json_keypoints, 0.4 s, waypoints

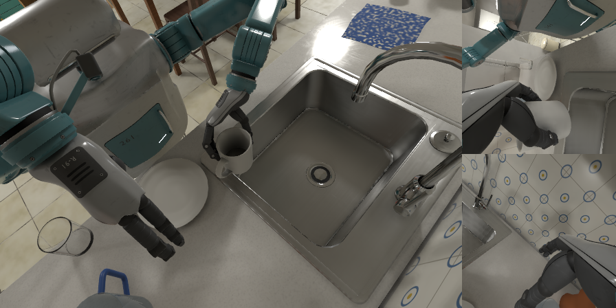R 560 -89 1206, 0 0 -100, 100 0 0, 96, tips 15 -12 123, 21 106 124, 4 106 125. L 473 125 1014, 50 -20 -84, 39 92 1, 67, tips 16 -6 124, 21 -87 125, 4 -90 125. Camera 744 -47 1520, -44 26 -86, 69 71 -14
{"right": {"points": [560.3, -89.0, 1326.4, 502.3, -89.0, 1206.4, 618.3, -88.9, 1206.4], "thumb": [15.0, -12.0, 123.1], "index": [21.2, 105.6, 124.3], "middle": [4.0, 106.3, 125.3]}, "left": {"points": [413.3, 149.8, 1115.4, 490.0, 165.6, 1014.7, 456.3, 85.4, 1014.0], "thumb": [16.3, -6.4, 124.5], "index": [21.3, -86.9, 125.4], "middle": [4.3, -90.0, 125.3]}}

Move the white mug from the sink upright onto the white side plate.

{"right": {"points": [560.2, -89.1, 1326.6, 502.2, -89.1, 1206.5, 618.2, -89.0, 1206.6]}, "left": {"points": [373.6, 74.1, 1115.8, 447.5, 64.5, 1015.1, 404.2, 6.9, 1014.6], "thumb": [15.4, -41.4, 118.5], "index": [20.2, -64.5, 123.3], "middle": [4.1, -75.5, 123.1]}}
